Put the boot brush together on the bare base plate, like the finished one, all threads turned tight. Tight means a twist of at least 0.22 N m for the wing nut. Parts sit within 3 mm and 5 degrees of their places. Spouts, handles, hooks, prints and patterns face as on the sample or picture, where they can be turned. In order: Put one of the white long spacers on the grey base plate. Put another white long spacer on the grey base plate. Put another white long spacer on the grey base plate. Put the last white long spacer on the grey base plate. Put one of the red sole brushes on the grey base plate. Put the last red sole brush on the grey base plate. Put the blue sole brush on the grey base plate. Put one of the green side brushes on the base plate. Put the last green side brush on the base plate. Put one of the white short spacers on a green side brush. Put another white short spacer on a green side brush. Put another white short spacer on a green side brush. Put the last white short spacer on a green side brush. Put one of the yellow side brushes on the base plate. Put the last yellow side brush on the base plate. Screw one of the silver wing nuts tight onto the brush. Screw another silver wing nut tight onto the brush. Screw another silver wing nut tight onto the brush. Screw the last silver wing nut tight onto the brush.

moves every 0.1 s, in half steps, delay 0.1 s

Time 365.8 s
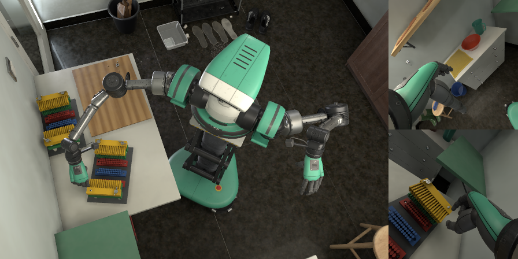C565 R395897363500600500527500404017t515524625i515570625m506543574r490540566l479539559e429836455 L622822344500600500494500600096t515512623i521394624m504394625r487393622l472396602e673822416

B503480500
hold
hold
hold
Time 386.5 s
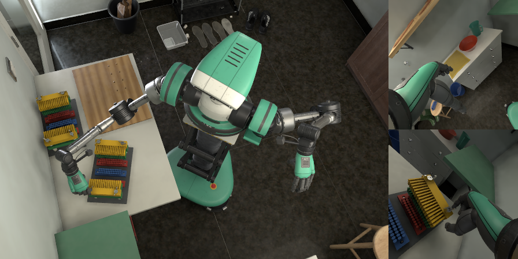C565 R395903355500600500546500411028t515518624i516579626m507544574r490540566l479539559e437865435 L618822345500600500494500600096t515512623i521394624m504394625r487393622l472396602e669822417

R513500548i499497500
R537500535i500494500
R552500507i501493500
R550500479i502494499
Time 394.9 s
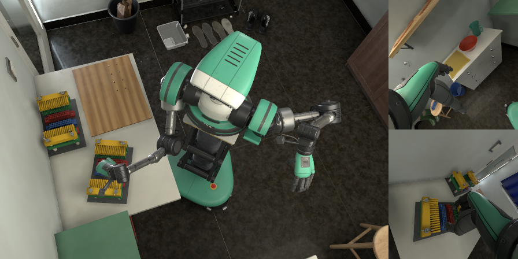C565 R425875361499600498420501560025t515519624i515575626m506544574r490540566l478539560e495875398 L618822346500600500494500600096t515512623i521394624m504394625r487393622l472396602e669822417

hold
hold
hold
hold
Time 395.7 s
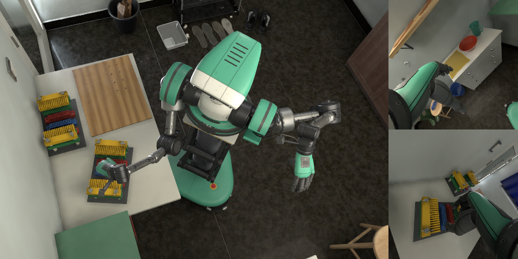C565 R424875361499600498420501560025t515519624i515575626m506544574r490540566l478539560e495875398 L617822346500600500494500600096t515512623i521394624m504394625r487393622l472396602e669822417

done
